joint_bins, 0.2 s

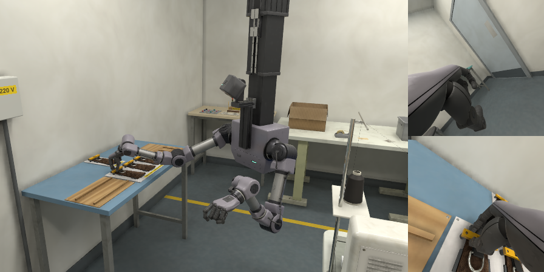R joints 56 24 54 -13 -85 47, 642 -591 26, 2 0 -100, 41 -91 1, 9, tips 12 32 124, 21 55 125, 5 57 123, -12 43 56, -28 40 51. L joints 18 11 130 7 -83 7, 550 299 71, 47 0 -88, -88 0 -47, 23, tips 15 -20 108, 23 -72 109, 5 -44 74, -11 -40 66, -27 -37 60. Torso joints 258. Base. Camera 1238 1198 773, -56 -78 -28, -82 58 1

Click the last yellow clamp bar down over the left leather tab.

128 128 128 128 128 128 1 128 128 128 128 128 128 128 128 128 128 128 128 128 128 128 128 128 128 128 128 128 62 128 128 128 128 128 128 128 128 128 128 128 128 128 128 128 128 128 128 128
